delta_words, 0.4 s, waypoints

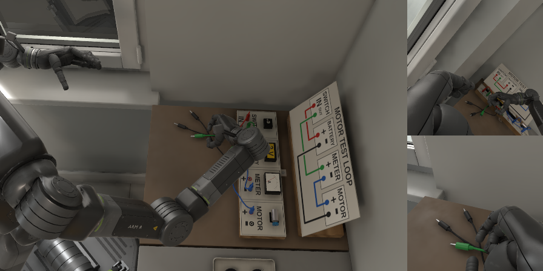R 79 1156 674, -54 84 3, 5 0 100, 12, tips 17 28 107, 17 66 108, 6 44 74, -10 40 66, -21 39 60. L -296 1012 785, 72 15 -67, -69 6 -72, 96, tips 15 12 123, 21 -106 124, 4 -106 125, -13 -107 122, -28 -104 102. Base. Camera 1202, 5 86 50, 100 -6 0

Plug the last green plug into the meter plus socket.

R left 8 down 6 away 7 ccw 1 close 1t500499500i500500500m500500500r500500500l500500500 L right 0 B500500500
